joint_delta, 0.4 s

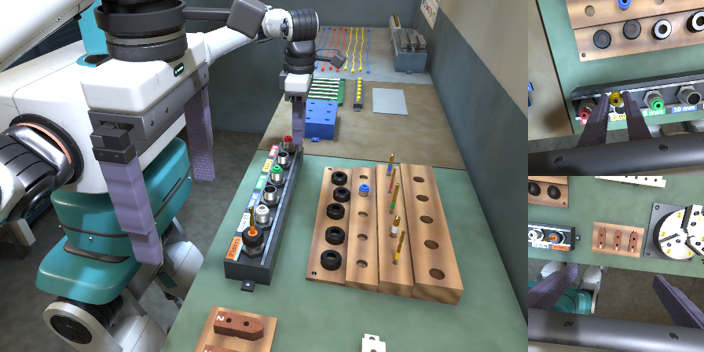R joints 140 57 -94 112 -48 114 -117, 306 -256 328, 0 0 -100, 0 -100 0, 128. L joints 102 65 -84 126 -77 100 -116, 351 262 142, 1 0 -100, 3 -100 0, 24. Torso joints 338. Base. Camera 479 -535 581, -22 79 -57, 97 25 -2

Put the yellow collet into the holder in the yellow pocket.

R500500500501499500500500 L498530513574524497546490
